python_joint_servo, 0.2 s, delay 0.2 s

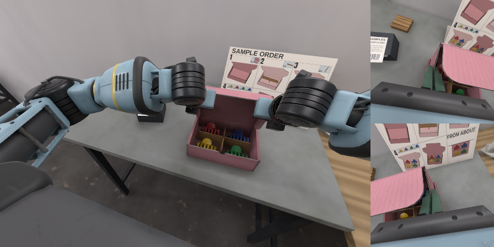R joints 114 32 -87 110 50 -84 80, 583 -105 1018, 66 0 -75, 0 -100 0, 3. L joints 104 31 -76 113 44 -94 79, 572 115 1019, 66 4 -75, 7 -100 1, 3. Torso joints 429. Base. Head 19 46. Camera 178 26 1340, 66 23 -72, 32 -95 0
right.servo_j([1.984, 0.550, -1.526, 1.924, 0.866, -1.471, 1.402])
right.gripper.move(0.003)
left.servo_j([1.815, 0.543, -1.325, 1.969, 0.767, -1.648, 1.371])
left.gripper.move(0.003)
torso.move(0.429)
base.move(0.000, 0.000, 0.000)
head.move(0.329, 0.801)

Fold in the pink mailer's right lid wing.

right.servo_j([1.919, 0.591, -1.649, 2.129, 0.514, -1.507, 1.603])
right.gripper.move(0.005)
left.servo_j([1.747, 0.595, -1.463, 2.164, 0.451, -1.649, 1.530])
left.gripper.move(0.018)
torso.move(0.428)
